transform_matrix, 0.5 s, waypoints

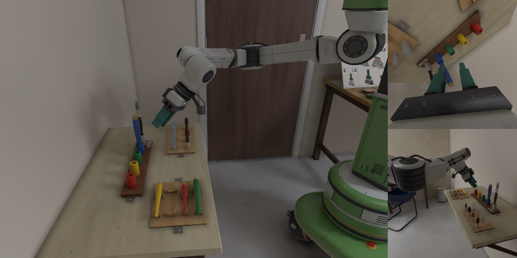R 927 -248 166, 62 -22 -75, 65 67 34, 35. Camera 1158 489 526, -39 -80 -46, -89 46 -4
matrix: -0.432 0.655 0.620 0.927 0.704 0.675 -0.222 -0.248 -0.564 0.340 -0.753 0.166; gripper: 0.035

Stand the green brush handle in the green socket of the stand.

matrix: -0.282 0.780 0.559 0.913 0.959 0.232 0.160 -0.180 -0.005 0.582 -0.814 0.150
